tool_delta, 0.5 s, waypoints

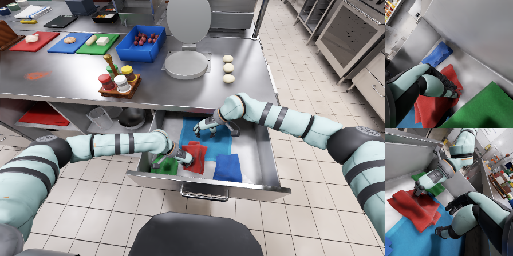R 45 534 333, 0 100 0, -99 0 10, 40, tips 13 13 104, 18 65 105, 4 65 105. L -39 641 244, 1 100 0, -99 1 11, 0, tips 12 -31 107, 19 -42 105, 3 -41 106. Base. Head 6 46. Camera 1325, -1 82 57, 100 2 0

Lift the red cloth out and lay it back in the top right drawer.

R500500500500500500501t500500500i500500500m500500500 L500499485500501500500t503473491i497513495m501508496 B500500500 E501500
